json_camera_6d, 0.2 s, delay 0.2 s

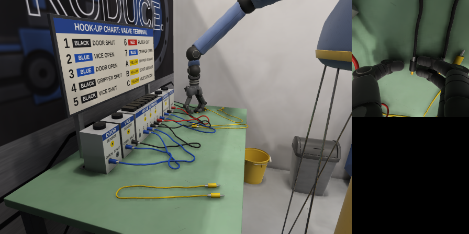R 120 -29 1374, 4 96 28, 81 -20 55, 27, tips 0 -25 159, 15 24 160, -15 24 160. Base. Camera 1287, 0 -94 -33
{"arm": {"position": [0.120, -0.029, 1.374], "rotation": [-0.584, -0.208, 0.785, 0.811, -0.199, 0.550], "gripper": 0.027, "thumb": [0.000, -0.025, 0.159], "index": [0.015, 0.024, 0.160], "middle": [-0.015, 0.024, 0.160]}, "base": [0.000, 0.000, 0.000]}

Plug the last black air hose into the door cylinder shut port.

{"arm": {"position": [0.116, -0.029, 1.384], "rotation": [-0.658, -0.193, 0.728, 0.751, -0.229, 0.619], "gripper": 0.027, "thumb": [0.000, -0.026, 0.159], "index": [0.015, 0.024, 0.160], "middle": [-0.015, 0.024, 0.160]}, "base": [0.000, 0.000, 0.000]}
